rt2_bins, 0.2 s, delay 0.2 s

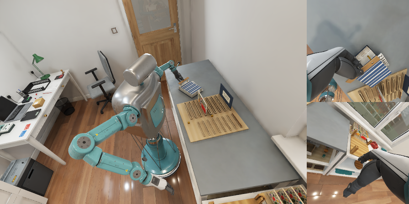R 323 -467 163, 0 0 -100, 100 0 0, 96, tips 15 -12 123, 21 106 124, 4 106 125. L 163 607 92, 81 -54 -21, 17 -13 98, 0, tips 15 -39 124, 22 -54 125, 4 -54 125. Base. Camera 549 -661 1076, -40 61 -68, 91 37 -20

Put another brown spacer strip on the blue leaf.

0 128 128 128 128 128 128 0 128 128 128 128 128 128 128 128 128 129 128 125 124 130 127 255 128 128 128 128 128 128 128 128 128 128 128 128
